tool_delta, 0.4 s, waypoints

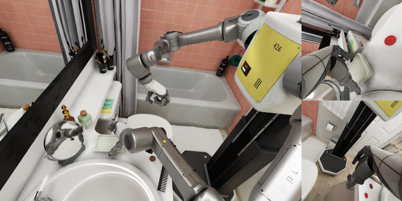R 90 537 568, 1 100 0, 96 -1 -27, 24, tips 15 23 122, 17 79 123, 7 47 80, -11 44 71. L -98 623 394, -53 85 -3, 9 2 -100, 101, tips 9 8 133, 25 -106 137, 6 -110 135, -11 -111 131. Camera 660, 8 67 74, 99 -11 0

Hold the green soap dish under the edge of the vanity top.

R500501500t500500500i500500500m500499500r500499499 L503500520501500500501t500500500i500494498m500500500r500500500
